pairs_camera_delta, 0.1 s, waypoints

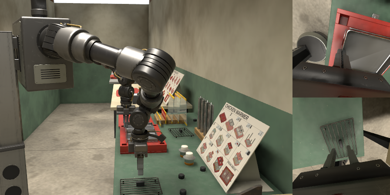R -24 280 1054, 0 98 19, 9 19 -98, 34. L -124 169 1640, -3 98 19, 100 1 10, 2. Base. Camera 566, 0 -98 -20

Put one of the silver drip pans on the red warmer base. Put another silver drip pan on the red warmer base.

R: position x=+0 y=-1 z=+0 | L: position x=+3 y=+2 z=+1 rotation rx=+0.3 ry=-0.4 rz=-0.7 grip=-2 | base forward=-1 left=+0 turn_left=+0.0
